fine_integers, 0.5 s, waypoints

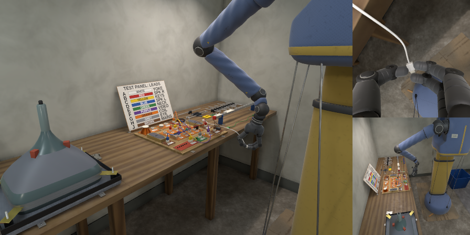R -173 -514 655, 4 -25 -97, -72 67 -20, 6, tips 0 -18 159, 15 14 161, -15 9 158. Base. Camera 953 210 1232, -59 -75 -29, -79 62 0
-17337,-51411,65529,12021,-28118,3740,643,0,-1768,15897,1517,1381,16055,-1517,868,15830,0,0,0

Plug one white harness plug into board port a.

-17223,-51449,64148,11903,-27915,4582,0,0,-1251,15662,1517,416,15489,-1517,769,15759,-22,-2,-6
